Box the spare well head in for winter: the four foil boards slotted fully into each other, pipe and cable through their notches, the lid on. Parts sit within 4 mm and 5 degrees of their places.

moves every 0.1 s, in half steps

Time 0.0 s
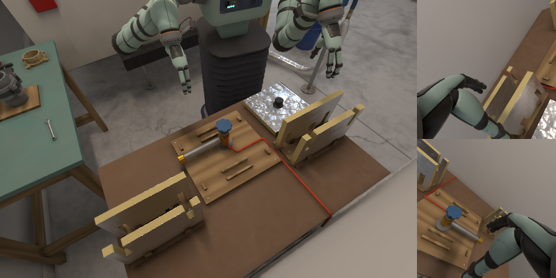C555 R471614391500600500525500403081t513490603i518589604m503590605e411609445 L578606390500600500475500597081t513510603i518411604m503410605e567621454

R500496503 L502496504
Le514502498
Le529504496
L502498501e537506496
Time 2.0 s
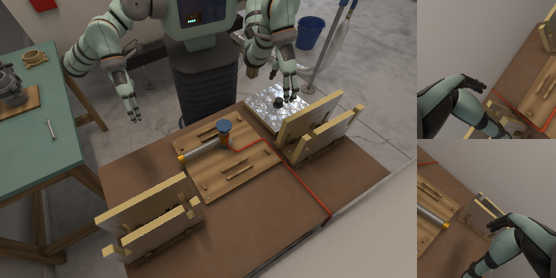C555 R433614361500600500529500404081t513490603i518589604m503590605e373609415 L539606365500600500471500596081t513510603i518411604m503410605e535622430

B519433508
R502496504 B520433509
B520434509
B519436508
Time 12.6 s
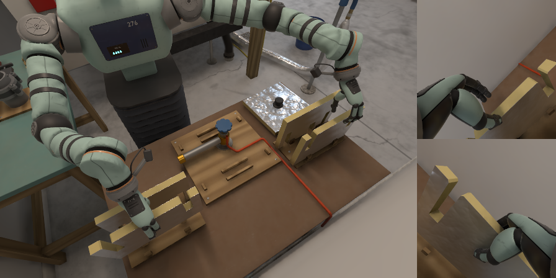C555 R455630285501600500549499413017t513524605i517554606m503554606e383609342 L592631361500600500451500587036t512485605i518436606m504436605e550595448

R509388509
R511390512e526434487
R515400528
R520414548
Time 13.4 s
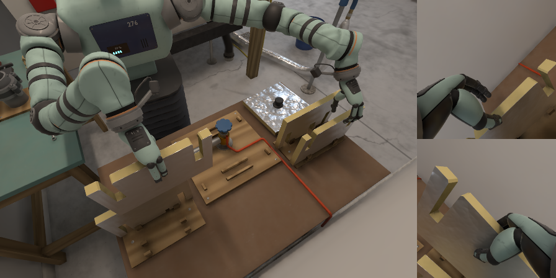C555 R465601307500600499549499413017t513524605i517554606m503554606e392598342 L592631361500600500451500587036t512485605i518436606m504436605e550595448

R531508605
R531508605e524500512
R531508605e521484505
R531508605e522470503
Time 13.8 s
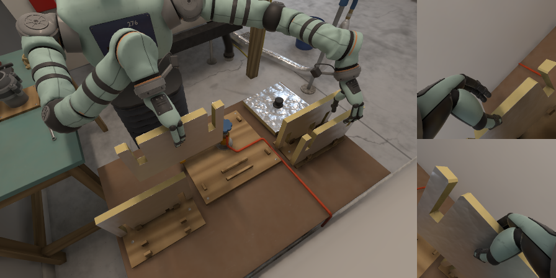C555 R473603329500600499548499413017t513524605i517554606m503554606e397598344 L592631361500600500451500587036t512485605i518436606m504436605e550595448

R534508605e527458504
R532506603e531444505
R531508605e533438509
R531508605e540426516
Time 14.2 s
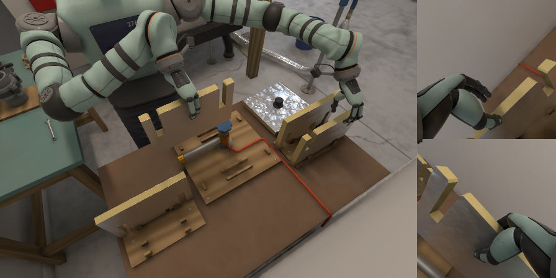C555 R481605352500600499548499413017t512524605i517554606m503554606e404586345 L592631361500600500451500587036t512485605i518436606m504436605e550595448

R531506605e543416525
R530510604e551432536
R527526597
R525548583
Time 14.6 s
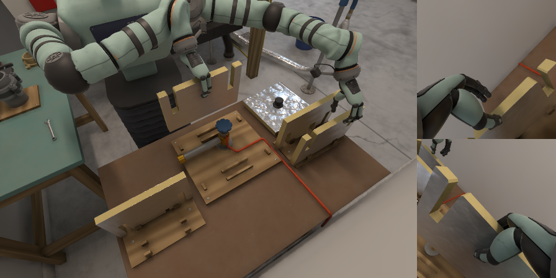C555 R488610374499600499548500413017t512524605i517554606m503554606e415572353 L592631361500600500451500587036t512485605i518436606m504436605e550595448

R516568553
R503586527e516564516
R498590510e503574507
R497584505
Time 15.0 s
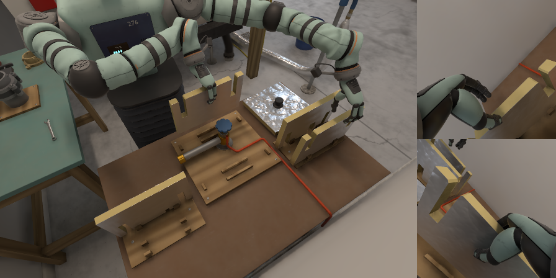C555 R490627382499600500548500413017t512524605i517554606m503554606e419583357 L592631361500600500451500587036t512485605i518436606m504436605e550595447

R496570502
R497548500
R497524500
hold
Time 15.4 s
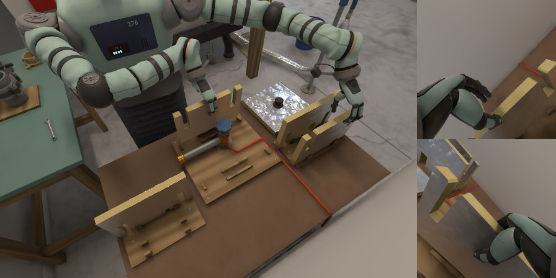C555 R490639382500600500549500413017t512524605i517554606m503554606e419591357 L592631361500600500451500587036t512485605i518436606m504436605e550595447

R496498502
hold
hold
hold
R497504500493500495500
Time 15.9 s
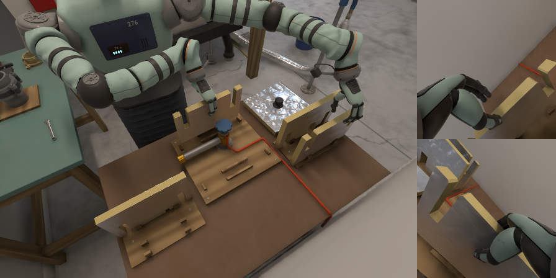C555 R490640382500600500549500413017t512524605i517554606m503554606e418591357 L592631361500600500451500587036t512485605i518436606m504436605e550595447

R496514502489500495500e507496505
R497522505491498496500e510486507
R498526503493498495500e510484507
R499524502495500497500e507490507
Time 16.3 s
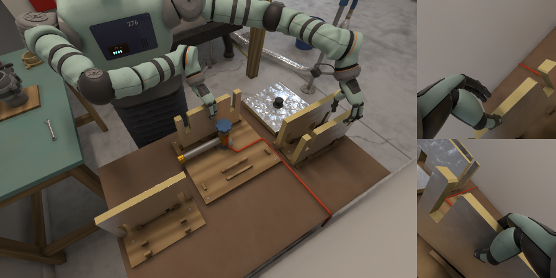C555 R490646382504600493549492413017t512524605i517554606m503554606e420589358 L592631361500600500451500587036t512485605i518436606m504436605e550595447

R497522500e507498507
R496512502e503500502
hold
hold
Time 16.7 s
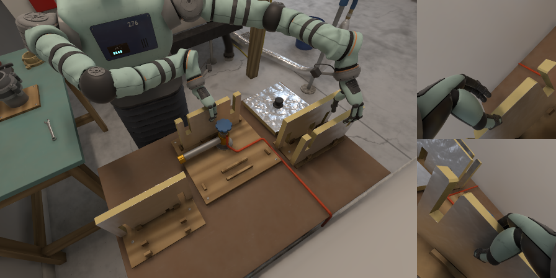C555 R490648382504600492549491413017t512524604i517554606m503554606e421588359 L592631361500600500451500587036t512485605i518436606m504436605e550595447

hold
Rt500501500i501498499m500498499 L493512503t500496500i500503500m500503500
Ri500499500m500499500 L492530501501500498500m500501500
Rt500499500i500501500m500501500 L494542501t501492499i500505499m500503499
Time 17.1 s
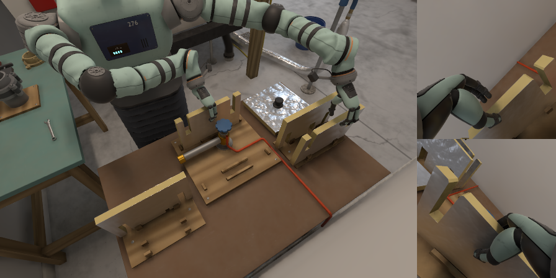C555 R490648382504600492549491413018t512524605i517554606m503554606e421588359 L592636361500600500451500587031t512482605i518439605m504438605e549597448

Rt500499500i499502500m500502500 L496548502t500499500i500501500m500501500
Rt500498500i500503500m500503500 L496550502t500496499i500503499m500502499
Rt500497500i500503500m500503500 L496548502t500502500i500500501m500502500
Rt500494500i500507500m500506500 L498540503
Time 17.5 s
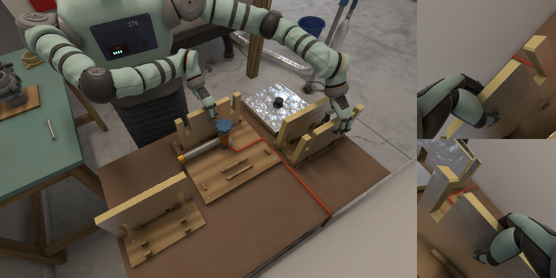C555 R490648382504600492549491413023t512521605i517557606m503557606e421588359 L591647361500600500451500587026t513479604i518441605m504440605e548602448

Rt500492500i500508499m500508499 L497530500i500499500
Rt500495500m500506499 L497514500
Ri501503499
L496496502
hold
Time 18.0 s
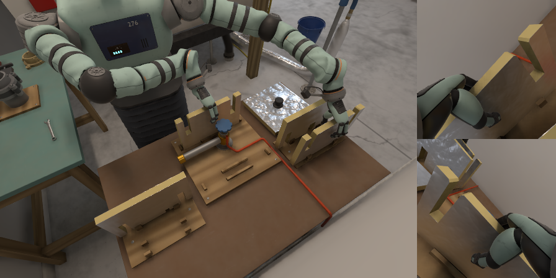C555 R490648382504600492549491413036t512515605i518564605m503564605e421588359 L591651361500600500451500587028t513481604i518440605m504441605e547604447

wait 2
L496494502
L494490501
hold
L496494502
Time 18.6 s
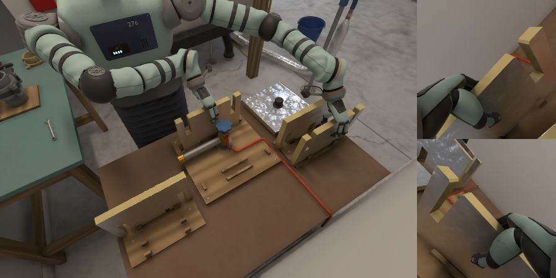C555 R490648382504600492549491413036t512515605i518564605m503564605e421588359 L591650361500600500451500587028t513481604i518440605m504441605e548604447

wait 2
Lt500497500i500502500m500502500
hold
Lt500497500
Lt500497500i500502500m500502500
Lt500497500
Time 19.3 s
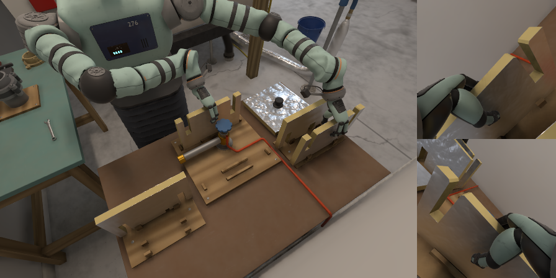C555 R490648382504600492549491413036t512515605i518564605m503564605e421588359 L591650361500600500451500587023t513478604i518442605m504443605e548604448

Lt500497500i500502500m500502500
Li500502500m500502500
hold
Lt500498500i500502500m500502500
Lt500497500m499502500
hold
Lt500496500i501502500
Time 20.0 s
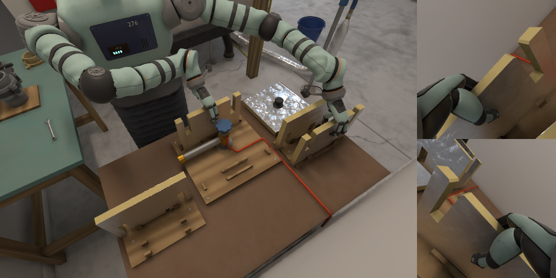C555 R490648382504600492549491413036t512515605i518564605m503564605e421588359 L591650361500600500451500587018t513475605i518445605m503445605e548604448

R497494500 L497494500m500502500
R497474500 L497476500t500496499
R497450500 L494454501t500498499i500502500m501502500
R499430502 L479440495t499500499m501502500
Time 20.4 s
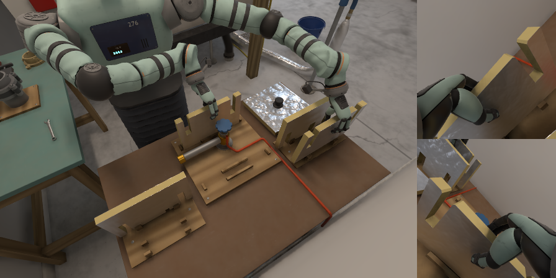C555 R490641382504600492549491413036t512515605i518564605m503564605e421585358 L590644361500600500451500587017t513475605i519445606m503445606e548602448

R494420501 L460438484
R479418492 L437458471
R461424480502500501500 L417482461t500497500i499502500m500504499
R438450464 L409492456t500496500
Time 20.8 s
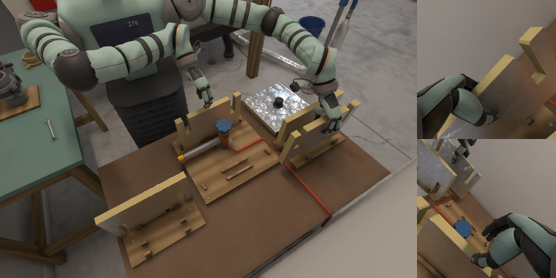C555 R485625378504600493549492413036t512515605i518564605m503564605e417573354 L576637353501600500451500587018t512477605i518447606m504447606e549599447

R418476453502500501500 L407496454
R410492447e415500443 L409496456t500494499i499503500m499504499
R408494447503500502500e409508448 L409494458i499504499
R406494449e403506454 L408494457i500504499
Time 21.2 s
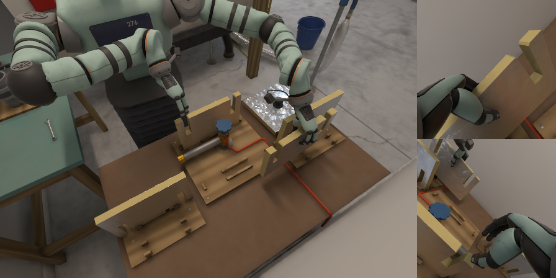C555 R465623367504600495550493413036t512515605i518564605m503564605e398571342 L556637343501600500451500587016t512476605i517447606m502448606e547602439

R409494448502500504500e400506462 L408496457499500502500
R409494448e393510469 L408496457
R408494447500500503500 L407496462
R408494447500500503500 L405496475
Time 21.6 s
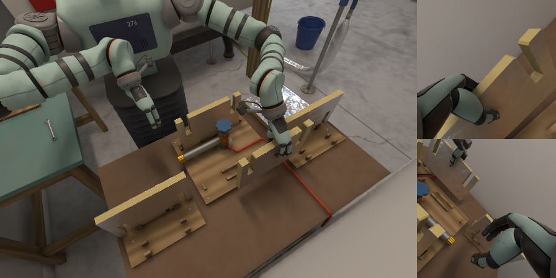C555 R446622355503600496550495414036t512515605i518564605m503564605e374572335 L536637334500600500451500587016t512476605i518448606m502448606e543605428

R409494448502500504500 L404500491
R409494448 L405504514
R409494448502500501500 L413504530
R409494448502500501500 L435504533
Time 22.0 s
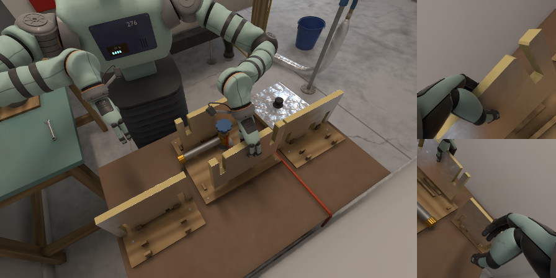C555 R426621343502600497551497414036t512515605i518564605m503564605e346574337 L516639337501600499451501587016t512476605i518448606m502448606e540608423

R411492450 L459504527
R411492450502500501500 L480502515
R412494448503500502500 L494498505
R412492448
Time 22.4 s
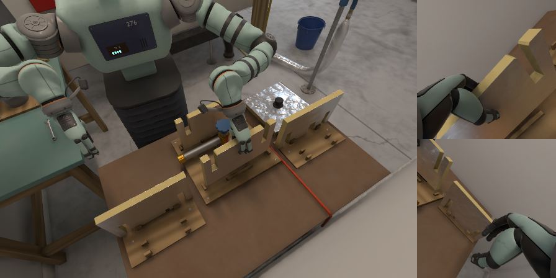C555 R406620331501600499551499414036t512515605i518564605m503564605e321572349 L512639340500600500451500587016t512476605i518448606m502448606e539609424

R411492450500500503500
R412492451500498503500
R418492453502498501500
R436492462 L500498503
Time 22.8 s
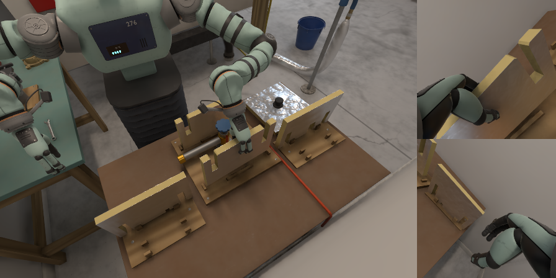C555 R388618320501600500552500414036t512515605i518564605m503564605e307566365 L513639340500600500451500587016t512476605i518448606m502448606e539609424

R456494476 L500498503
R478496489
R494498498
hold
hold
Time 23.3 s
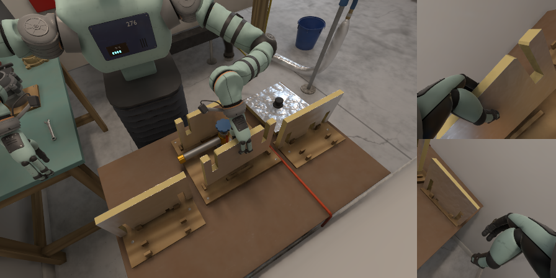C555 R383618318500600500552500414036t512515605i518564605m503564605e304563369 L513639340500600500451500587016t512476605i518448606m502448606e539609424

hold
hold
L500498503
R502498504 L502498504
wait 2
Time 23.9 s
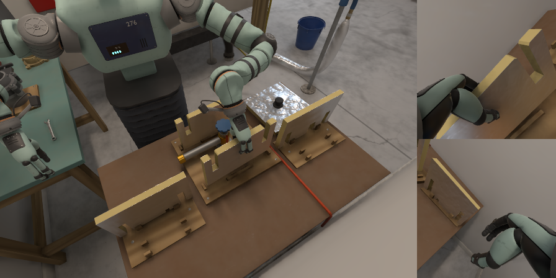C555 R384618318500600500552500414036t512515605i518564605m503564605e304563369 L513640340500600500451500587016t512476605i518448606m502448606e539609424

hold
L500508500499504502500
L498520499497506500500
L499524502497504500500
